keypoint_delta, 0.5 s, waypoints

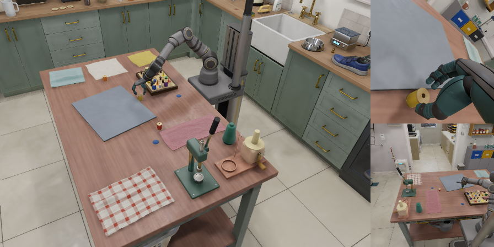R -248 1032 1485, 0 100 1, -100 0 5, 36, tips 12 15 104, 20 63 105, 6 64 105. Base. Camera 1084, 2 65 76, 100 -4 0

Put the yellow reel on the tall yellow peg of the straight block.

R500516500496500501505500500t500500500i500500500
